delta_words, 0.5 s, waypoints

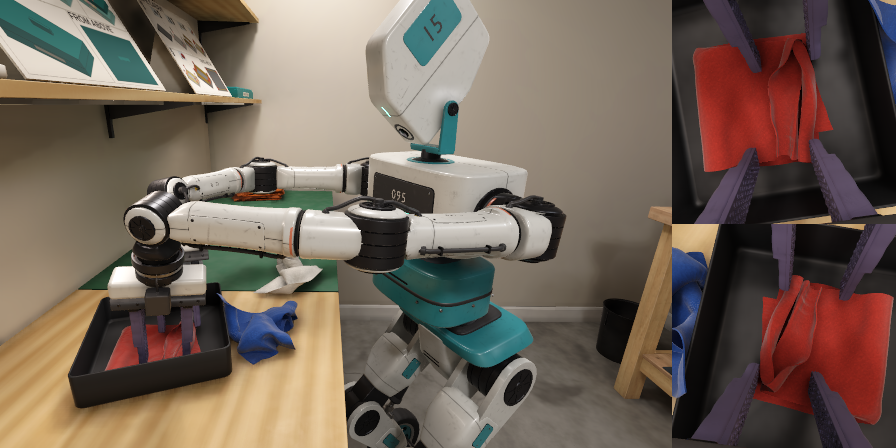R -299 417 638, 12 93 -34, -94 0 -35, 53. L -278 406 528, -13 98 16, 95 8 31, 54. Base. Camera 443, 1 31 95, 100 -2 0

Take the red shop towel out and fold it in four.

R right 6 down 2 away 2 tipaway 1 tipleft 2 L right 9 down 9 away 5 tipaway 1 tipright 1 open 4 B500500500
